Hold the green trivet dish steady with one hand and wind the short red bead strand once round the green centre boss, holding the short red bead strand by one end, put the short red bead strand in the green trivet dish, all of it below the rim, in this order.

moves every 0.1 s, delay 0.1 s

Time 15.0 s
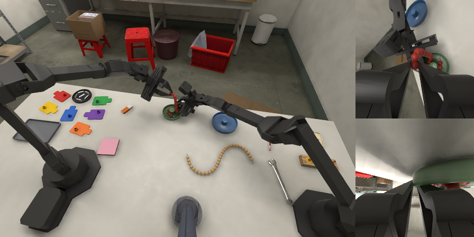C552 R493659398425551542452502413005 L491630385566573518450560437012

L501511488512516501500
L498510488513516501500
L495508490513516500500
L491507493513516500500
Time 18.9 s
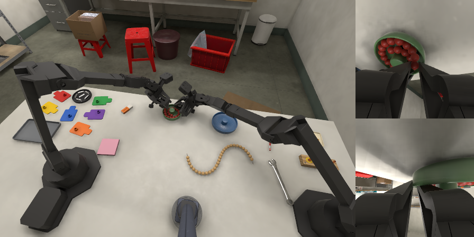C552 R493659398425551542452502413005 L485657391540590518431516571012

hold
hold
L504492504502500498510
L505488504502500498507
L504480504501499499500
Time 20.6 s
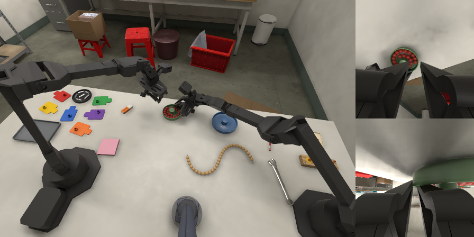C552 R493659398425551542452502413005 L476639384518598509428507569019

R500485505502501502508
R500480505
R500469504
R501455502503500503500
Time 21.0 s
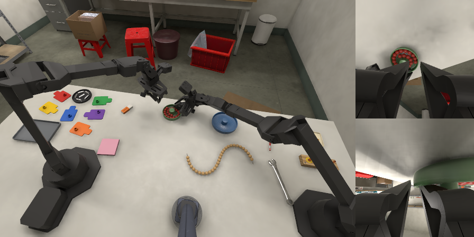C552 R493659399426552543451501413013 L476639384518598509428507569019

R505441499
R511428496
R519423493505501504500
R527427491
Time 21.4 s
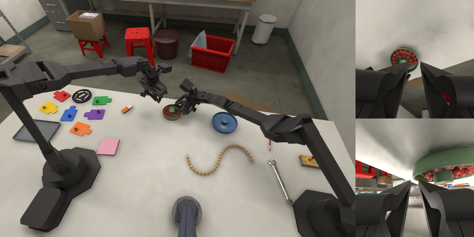C552 R495651397426552542451501413013 L476639384518598509428507569019

R529438490
R526449491
R518460494
L504483502
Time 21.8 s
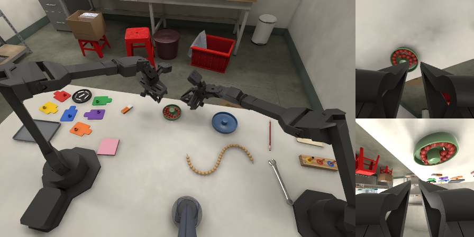C552 R504640394426551543451502413013 L476639384518598509428507569019

R503471499
hold
hold
hold
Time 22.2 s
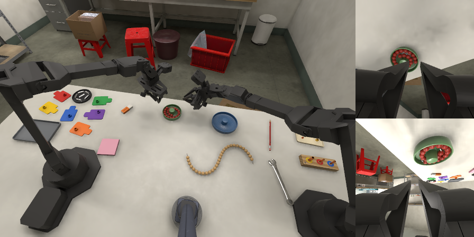C552 R505640393426552543451501413013 L476639384518598509428507569019

hold
hold
hold
hold
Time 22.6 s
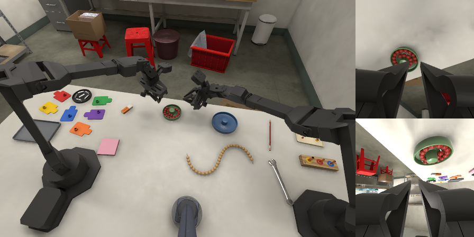C552 R505640393426552543451501413013 L476639384518598509428507569019

hold
hold
hold
hold
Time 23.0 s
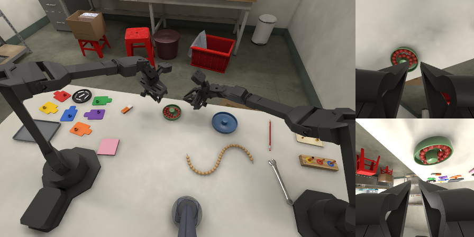C552 R505640393426552543451501413013 L476639384518598509428507569019

done
